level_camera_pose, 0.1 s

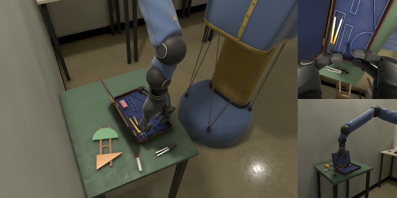R 41 794 511, 0 100 1, 72 -1 69, 25, tips 0 -25 159, 15 23 160, -15 23 160. Camera 844, 2 78 62, 100 -2 0
R510699378500600501572499569025t500500500i500500500m500500500

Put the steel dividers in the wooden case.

R513699374500600500545500589025i500500501
